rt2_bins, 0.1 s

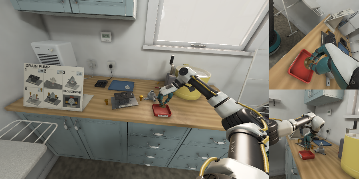R 418 -497 86, 0 0 -100, 48 88 0, 6, tips 15 35 124, 24 57 125, 6 56 125, -10 43 56, -22 42 51. Base. Head -32 28. Camera 119 -54 504, 70 -46 -55, -53 -85 5

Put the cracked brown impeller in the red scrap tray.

0 128 128 121 128 128 128 255 128 128 128 128 128 128 128 128 128 128 128 128 128 128 128 128 128 128 128 128
